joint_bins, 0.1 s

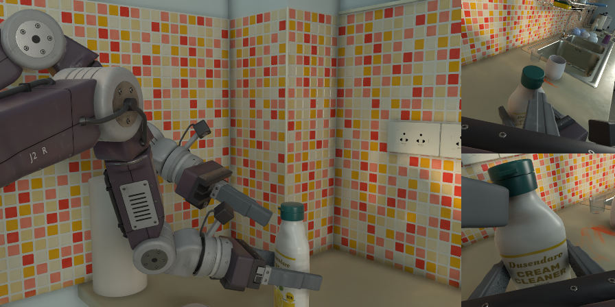R joints -31 66 91 -119 61 160, 641 -76 94, 89 -36 -28, -38 -93 0, 79. L joints -3 45 95 96 50 -135, 587 -37 194, 43 -79 -44, -88 -48 0, 0. Torso joints 716. Camera 78 -577 395, 63 77 -13, 78 -63 -1

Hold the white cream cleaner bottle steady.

128 128 128 128 128 128 153 126 129 125 128 127 130 1 128
